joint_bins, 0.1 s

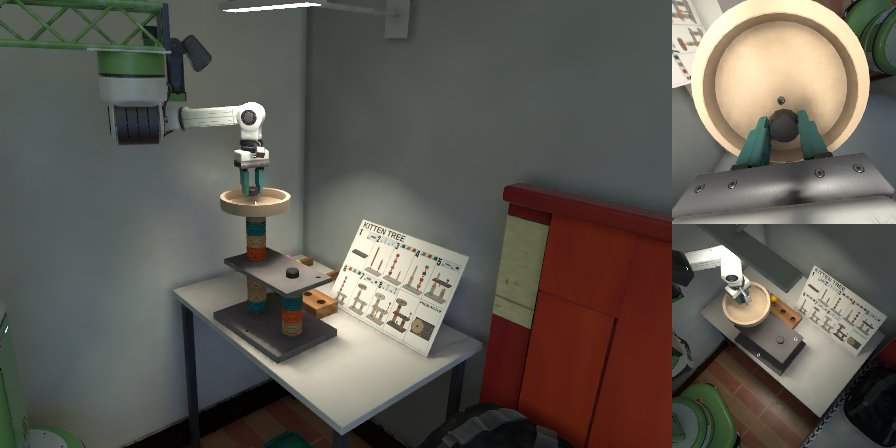R joints -91 82 87 115 -84 -96 -128, 651 212 1154, 0 0 -100, -97 -24 0, 37. Torso joints 594. Base. Camera 300 -1257 1541, 38 87 -31, 92 -39 4

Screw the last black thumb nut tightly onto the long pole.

131 127 129 129 130 128 124 78 128 128 128 128
